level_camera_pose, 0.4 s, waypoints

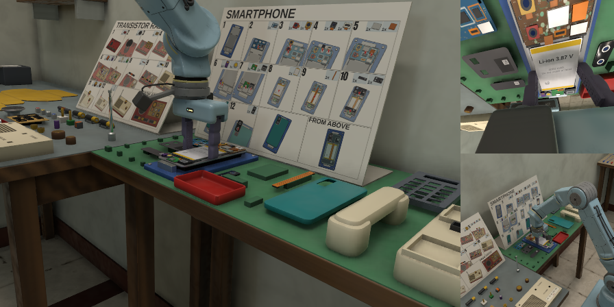R -67 188 701, 0 100 0, 72 0 -69, 57. Camera 222, 1 28 96, 100 -4 0
R483547425500600500572500431057

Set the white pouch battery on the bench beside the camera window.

R483546425500600500572500431047
